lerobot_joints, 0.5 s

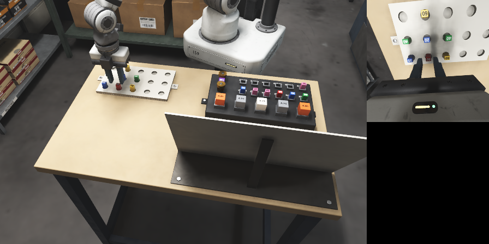R joints 18 26 114 0 40 -41, 512 -152 52, 0 0 -100, -38 92 0, 27. Torso joints 483. Base. Camera 1002 433 679, -54 -36 -76, -53 85 -2
{"j1.pos": 18.5, "j2.pos": 26.2, "j3.pos": 114.0, "j4.pos": -0.3, "j5.pos": 39.8, "j6.pos": -40.6, "grip.pos": 24, "t1.pos": 482.8, "forward.pos": 0.0, "left.pos": 0.0, "turn_left.pos": 0.0}

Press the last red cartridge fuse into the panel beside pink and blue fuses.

{"j1.pos": 18.4, "j2.pos": 27.9, "j3.pos": 114.8, "j4.pos": -0.3, "j5.pos": 37.3, "j6.pos": -40.1, "grip.pos": 21, "t1.pos": 482.8, "forward.pos": 0.0, "left.pos": 0.0, "turn_left.pos": 0.0}
